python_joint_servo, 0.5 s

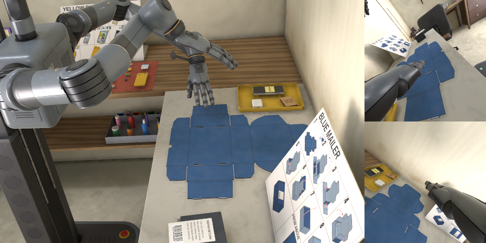R joints 96 53 -73 116 69 -85 85, 561 3 1123, 0 0 -100, 100 0 0, 28, tips 58 103 74, 33 142 97, 6 153 101, -22 144 97. L joints 53 82 -81 86 -38 50 92, 516 282 857, -4 -6 -100, -28 96 -5, 28, tips 57 -103 74, 33 -142 96, 6 -153 102, -22 -144 97. Torso joints 638. Base. Camera 660 -1117 1686, -13 82 -55, 99 9 -10
right.servo_j([1.672, 0.917, -1.271, 2.023, 1.201, -1.490, 1.489])
right.gripper.move(0.028)
right.move_thumb(0.058, 0.103, 0.074)
right.move_index(0.033, 0.142, 0.097)
right.move_middle(0.006, 0.153, 0.101)
right.move_ring(-0.022, 0.144, 0.097)
left.servo_j([0.918, 1.439, -1.410, 1.502, -0.655, 0.878, 1.599])
left.gripper.move(0.028)
left.move_thumb(0.057, -0.103, 0.074)
left.move_index(0.033, -0.142, 0.096)
left.move_middle(0.006, -0.153, 0.102)
left.move_ring(-0.022, -0.144, 0.097)
torso.move(0.638)
base.move(0.000, 0.000, 0.000)

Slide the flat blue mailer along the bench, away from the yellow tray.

right.servo_j([1.667, 0.917, -1.275, 2.026, 1.195, -1.487, 1.492])
right.move_thumb(0.059, 0.103, 0.074)
left.servo_j([0.924, 1.438, -1.418, 1.477, -0.685, 0.912, 1.636])
left.move_index(0.033, -0.142, 0.097)
torso.move(0.642)
